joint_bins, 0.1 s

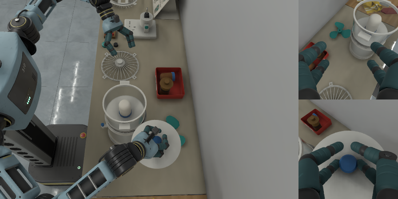R joints 64 51 -40 94 -98 71 -99, 617 -203 370, 57 51 -65, 67 -74 0, 10, tips 19 -15 129, 19 12 128, -19 22 131, -19 -21 131. L joints 93 80 -74 119 -65 58 -109, 476 193 391, 42 -64 -64, -84 -55 0, 73, tips 18 45 131, 19 -44 131, -19 -44 131, -19 44 131. Torso joints 702. Base. Camera 526 -454 1100, 7 49 -87, 100 -3 7

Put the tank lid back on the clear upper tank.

133 124 128 133 131 134 131 24 128 128 128 128 128 128 128 128 128 128 128 128 128 128 128 128 128 128 128 172 128 128 128 128 128 128 128 128 128 128 128 128 128 128 128 128
